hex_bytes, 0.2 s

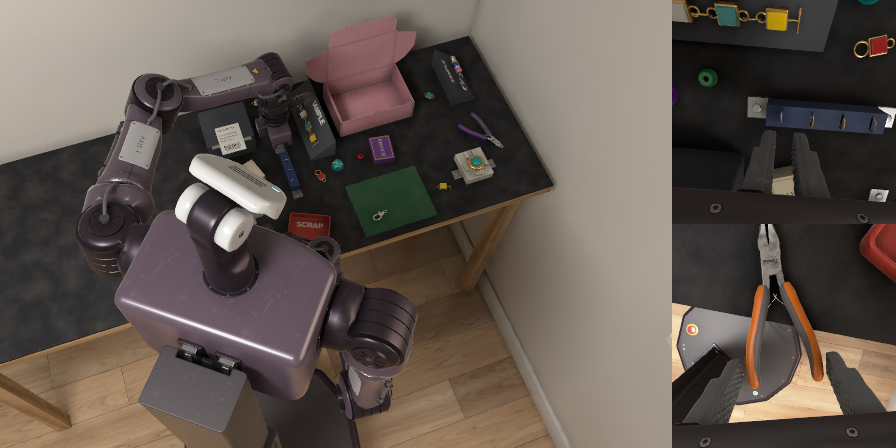R -86 1508 593, -4 100 7, 81 0 59, 70. L -117 1454 940, 0 100 0, 33 0 -94, 14. Base. Camera 1521, 2 90 45, 100 -2 0

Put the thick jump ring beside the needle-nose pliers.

80A7FE8148009A78065D58078047FF800800800E01800800800
